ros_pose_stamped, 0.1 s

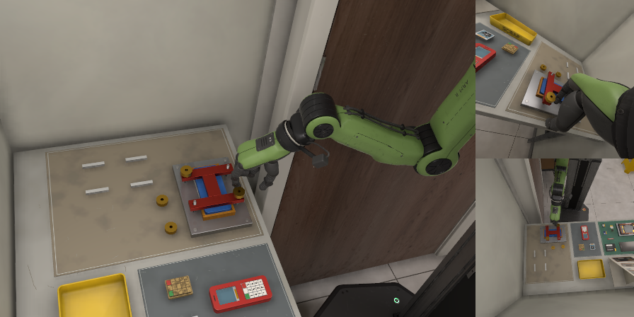R 484 -170 881, 0 0 -100, 100 -5 0, 22, tips 15 22 124, 14 74 126, 7 43 74, -10 40 66. Base. Camera 670 477 1706, -15 -65 -74, -99 10 11
pose: {position: {x: 0.4841, y: -0.1702, z: 0.8808}, orientation: {x: 0.725, y: 0.689, z: 0.000, w: 0.001}}
gripper: {position: 0.0221}
thumb: {thumb_x: 0.0149, thumb_y: 0.0216, thumb_z: 0.1241}
index: {index_x: 0.0137, index_y: 0.0743, index_z: 0.1258}
middle: {middle_x: 0.0067, middle_y: 0.0430, middle_z: 0.0744}
ring: {ring_x: -0.0099, ring_y: 0.0400, ring_z: 0.0659}
base: {forward: 0.0000, left: 0.0000, turn_left: 0.000}

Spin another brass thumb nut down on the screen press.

pose: {position: {x: 0.4748, y: -0.1646, z: 0.8807}, orientation: {x: 0.719, y: 0.695, z: 0.000, w: 0.001}}
gripper: {position: 0.0196}
thumb: {thumb_x: 0.0150, thumb_y: 0.0217, thumb_z: 0.1241}
index: {index_x: 0.0146, index_y: 0.0701, index_z: 0.1250}
middle: {middle_x: 0.0067, middle_y: 0.0431, middle_z: 0.0745}
ring: {ring_x: -0.0099, ring_y: 0.0406, ring_z: 0.0653}
